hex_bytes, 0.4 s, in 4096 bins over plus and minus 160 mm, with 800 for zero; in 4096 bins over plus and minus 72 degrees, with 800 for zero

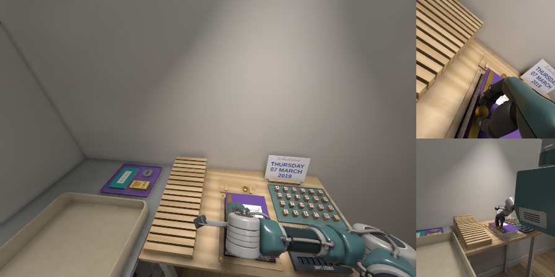R 77 534 247, -1 100 1, 18 -1 98, 20, tips 13 28 124, 24 64 126, 6 63 125, -10 41 57, -22 41 51. Base. Camera 608, 0 55 84, 100 0 0

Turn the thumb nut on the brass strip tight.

7EB7FB7F58047FA306B587FF7D58057FE83E7FF7FF83F80380180380D800800800800800800
